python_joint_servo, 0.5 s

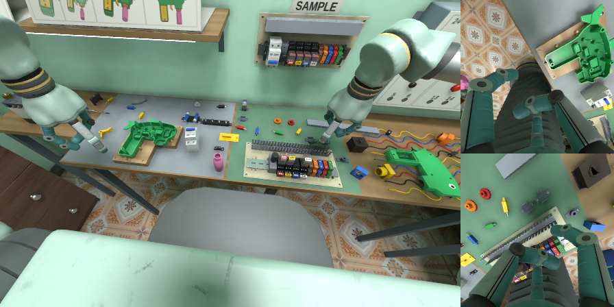R joints 107 50 -100 112 -117 105 3, 474 -250 104, 9 -2 -100, -90 -44 -7, 46, tips 0 26 109, 30 16 147, -29 17 147. L joints 141 80 -123 126 -116 123 2, 324 401 147, 0 0 -100, 100 0 0, 60, tips 0 -28 106, 38 -22 147, -37 -22 146. Torso joints 250. Base. Head 7 55. Camera 96 10 475, 57 7 -82, 12 -99 0
right.servo_j([1.860, 0.867, -1.749, 1.956, -2.050, 1.831, 0.047])
right.gripper.move(0.046)
right.move_thumb(0.000, 0.026, 0.109)
right.move_index(0.030, 0.016, 0.147)
right.move_middle(-0.029, 0.017, 0.147)
left.servo_j([2.466, 1.402, -2.154, 2.204, -2.029, 2.151, 0.039])
left.gripper.move(0.060)
left.move_thumb(0.000, -0.028, 0.106)
left.move_index(0.038, -0.022, 0.147)
left.move_middle(-0.037, -0.022, 0.146)
torso.move(0.250)
base.move(0.000, 0.000, 0.000)
head.move(0.122, 0.953)

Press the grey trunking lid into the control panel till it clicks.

right.servo_j([1.924, 0.914, -1.895, 1.856, -2.019, 1.669, -1.081])
right.gripper.move(0.047)
right.move_index(0.030, 0.017, 0.147)
